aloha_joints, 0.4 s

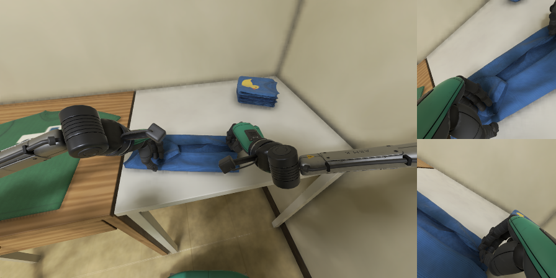R joints 111 52 -122 132 6 -59 109, 512 -72 26, 39 20 -90, 90 14 42, 0, tips 16 45 122, 22 55 125, 4 54 124, -13 51 122, -27 52 110. L joints 62 64 -56 136 50 -79 66, 442 147 35, -10 -12 -99, -99 5 9, 28, tips 15 -25 125, 21 -69 125, 4 -68 126, -13 -69 121, -28 -71 109. Torso joints 166. Base. Head 0 34. Camera 185 0 406, 68 0 -74, 0 -100 0
[1.079, 1.123, -0.973, 2.381, 0.871, -1.381, 1.146, 0.29, 0.015, -0.025, 0.125, 0.021, -0.069, 0.125, 0.004, -0.068, 0.126, -0.013, -0.069, 0.121, -0.028, -0.071, 0.109, 1.931, 0.900, -2.127, 2.308, 0.100, -1.038, 1.902, 0.00, 0.016, 0.045, 0.122, 0.022, 0.055, 0.125, 0.004, 0.054, 0.124, -0.013, 0.051, 0.122, -0.027, 0.052, 0.110, 0.166, 0.000, 0.000, 0.000, -0.001, 0.601]

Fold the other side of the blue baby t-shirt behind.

[1.106, 1.090, -0.967, 2.378, 0.921, -1.468, 1.161, 0.30, 0.015, -0.025, 0.125, 0.021, -0.069, 0.125, 0.004, -0.068, 0.126, -0.013, -0.069, 0.121, -0.028, -0.071, 0.109, 1.930, 0.900, -2.127, 2.307, 0.098, -1.039, 1.903, 0.00, 0.018, 0.057, 0.117, 0.020, 0.045, 0.121, 0.004, 0.050, 0.122, -0.013, 0.051, 0.122, -0.027, 0.052, 0.110, 0.166, 0.000, 0.000, 0.000, -0.001, 0.601]
